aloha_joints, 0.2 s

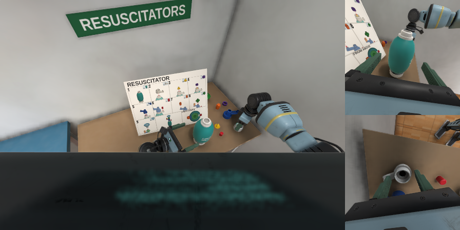R joints 44 35 -38 61 48 -82 -37, 493 -396 39, -1 0 -100, -73 68 1, 63. L joints 9 11 -39 98 -108 27 -63, 374 -78 140, 45 -88 -17, -89 -46 0, 110. Torso joints 519. Base. Camera 82 0 694, 59 0 -81, 0 -100 0
[0.160, 0.189, -0.674, 1.707, -1.893, 0.465, -1.099, 1.00, 0.775, 0.608, -0.667, 1.071, 0.837, -1.439, -0.651, 0.57, 0.519, 0.000, 0.000, 0.000]

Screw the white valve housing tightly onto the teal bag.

[0.160, 0.189, -0.674, 1.707, -1.893, 0.465, -1.100, 1.00, 0.773, 0.600, -0.670, 1.051, 0.831, -1.421, -0.658, 0.57, 0.519, 0.000, 0.000, 0.000]
